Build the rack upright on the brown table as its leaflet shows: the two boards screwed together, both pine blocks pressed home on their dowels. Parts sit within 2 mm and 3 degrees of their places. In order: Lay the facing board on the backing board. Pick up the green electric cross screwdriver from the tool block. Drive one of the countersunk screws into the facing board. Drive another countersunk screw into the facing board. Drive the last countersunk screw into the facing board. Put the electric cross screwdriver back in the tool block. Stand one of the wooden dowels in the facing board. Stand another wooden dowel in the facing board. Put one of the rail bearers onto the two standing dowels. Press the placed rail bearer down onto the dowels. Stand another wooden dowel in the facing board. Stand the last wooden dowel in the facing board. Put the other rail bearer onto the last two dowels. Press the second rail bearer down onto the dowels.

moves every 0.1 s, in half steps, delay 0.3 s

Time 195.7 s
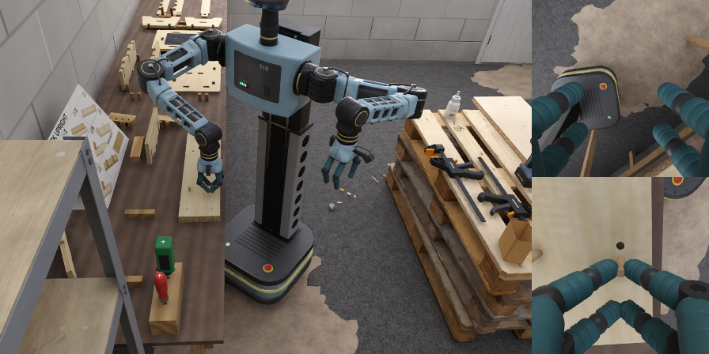C540 R460760542500600501600500500003t519491631i519510631m481506630r481494630e408682592 L561709500500600500432500427054t519535631i519465631m481465631r481535631e616671550

R499498503t500504498i500493497
R499500506
R499504513
R499508516
R499512513
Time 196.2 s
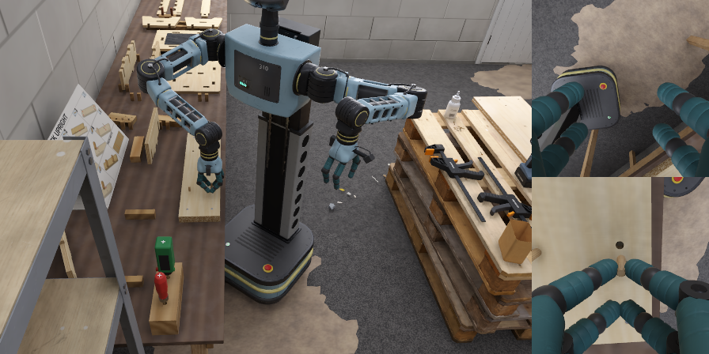C540 R461760542500600500600500500004t519491631i519511632m481506630r481493630e407682592 L561709500500600500432500427054t519535631i519465631m481465631r481535631e616671550

R498510508
hold
R499502503
hold
hold
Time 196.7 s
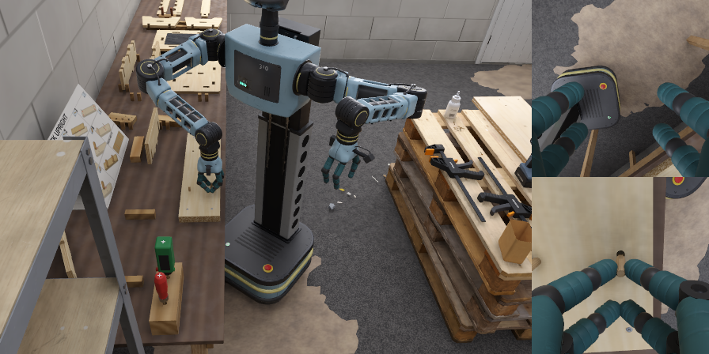C540 R460762544500600500600500500004t519491631i519510631m481506630r481493630e407683593 L561709500500600500432500427054t519535631i519465631m481465631r481535631e616671550

hold
R501500502
R501502502
R501506502
R499510503
R499512503
R499510503
R499506503
